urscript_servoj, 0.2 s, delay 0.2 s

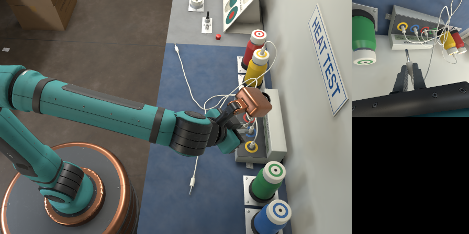R joints 3 -9 110 48 47 -61, 693 90 241, 60 52 -61, -60 80 8, 13. Camera 581 -338 906, -9 55 -83, 99 15 -1
servoj([0.0496, -0.1617, 1.9157, 0.8356, 0.8251, -1.0669])
rq_move(226)

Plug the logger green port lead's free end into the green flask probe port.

servoj([0.1392, -0.0848, 1.9091, 1.2056, 0.5494, -1.3881])
rq_move(254)
